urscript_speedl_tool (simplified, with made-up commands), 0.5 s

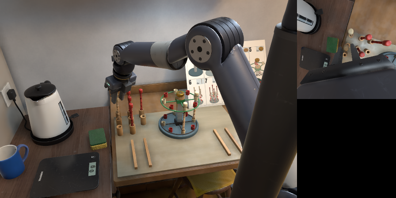R -133 472 764, -24 94 25, 73 0 68, 27. Base. Camera 623, -1 53 85, 100 2 0

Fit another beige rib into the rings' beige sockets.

speedl(in_tool([0.000, -0.001, 0.001, -0.02, 0.00, -0.01]), a=5)
rq_move(255)
set_base([0.000, 0.000, 0.000])
